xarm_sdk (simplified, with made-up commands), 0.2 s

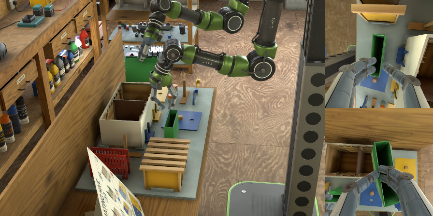R 618 119 295, 39 0 -92, 14 -99 6, 0, tips 0 -7 144, 12 7 146, -12 7 146. L 483 313 178, -17 7 -98, 98 2 -17, 12, tips 0 15 145, 12 -14 146, -12 -14 146. Base. Camera 183 1911 1089, 17 -85 -49, -98 -17 -4
right.set_servo_cartesian([617.5, 118.9, 295.1, 176.3, -22.8, 9.2])
right.set_gripper_position(0)
right.move_thumb(0.0, -7.4, 144.3)
right.move_index(11.5, 7.0, 146.2)
right.move_middle(-11.5, 6.8, 145.9)
left.set_servo_cartesian([483.3, 313.4, 177.9, -170.0, -4.0, 90.4])
left.set_gripper_position(82)
left.move_thumb(0.0, 15.3, 145.1)
left.move_index(11.5, -14.0, 146.0)
left.move_middle(-11.5, -14.0, 146.1)
base.move(0.0, 0.0, 0.0)

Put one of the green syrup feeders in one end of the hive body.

right.set_servo_cartesian([649.3, 91.6, 286.3, 177.4, -23.8, -2.7])
right.move_thumb(0.0, 11.6, 134.3)
right.move_index(11.5, -8.2, 138.1)
right.move_middle(-11.5, -8.2, 138.4)
left.set_servo_cartesian([483.3, 313.3, 177.8, -170.0, -4.0, 90.4])
left.set_gripper_position(84)
left.move_thumb(0.0, 15.4, 145.1)
left.move_index(11.5, -13.9, 146.1)
left.move_middle(-11.5, -13.3, 146.4)
base.move(0.0, -0.1, 0.0)
